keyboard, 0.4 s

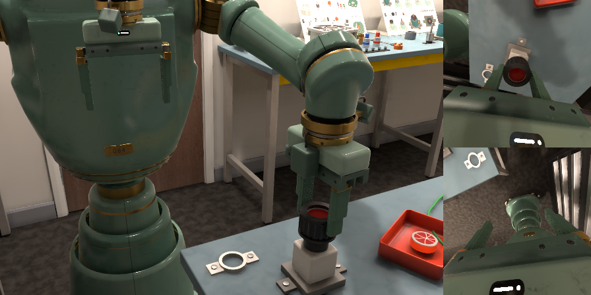R -150 214 659, 0 100 0, -96 0 -28, 110. L 136 339 508, 1 100 0, 48 0 -87, 53. Camera 453, 0 42 91, 100 0 0

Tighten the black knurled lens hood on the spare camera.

L> z11
